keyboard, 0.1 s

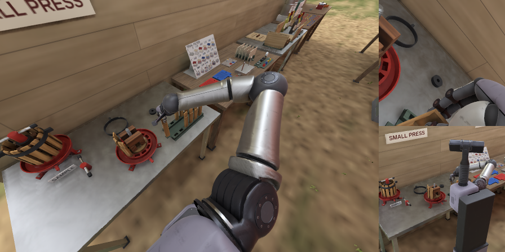R -130 483 414, 0 100 1, -61 -1 80, 4, tips 13 31 104, 21 47 105, 6 48 105, -8 35 48. Base. Head -40 52. Camera 712, 0 79 61, 100 0 0

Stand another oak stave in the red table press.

> a18 r4 s20 e3 x4
